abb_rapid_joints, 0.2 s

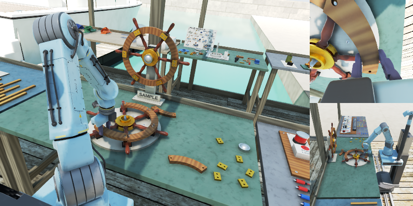R joints -50 30 -37 127 24 39 79, 426 144 75, -1 0 -100, -98 18 1, 35. Torso joints 526. Base. Camera -251 -288 651, 84 26 -48, 34 -94 8
MoveAbsJ [-50.5,30.5,-36.8,126.6,24.0,38.6,78.7], vmax, fine, tool0;
g_MoveTo 35.4;
Set_torso [526.1];
Set_base [0.0,0.0,0.0];

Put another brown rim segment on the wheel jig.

MoveAbsJ [-50.5,31.3,-36.4,126.7,24.8,37.6,78.8], vmax, fine, tool0;
g_MoveTo 0.1;
Set_torso [525.1];
